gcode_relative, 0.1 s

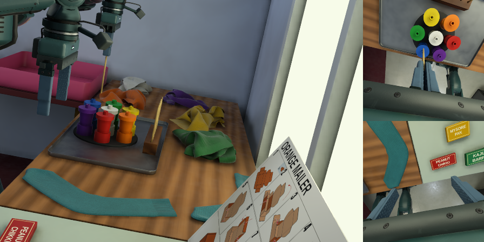R 378 -381 1033, 0 0 -100, 0 -100 0, 110. L 366 244 1042, 0 0 -100, 1 -100 0, 4. Base. Camera 610 -1281 1292, 2 96 -27, 98 3 18

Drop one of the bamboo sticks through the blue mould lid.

T2 G91 G1 X-5.2 Y-0.6 Z-4.3 A0.0 B0.0 C0.0 S0.0
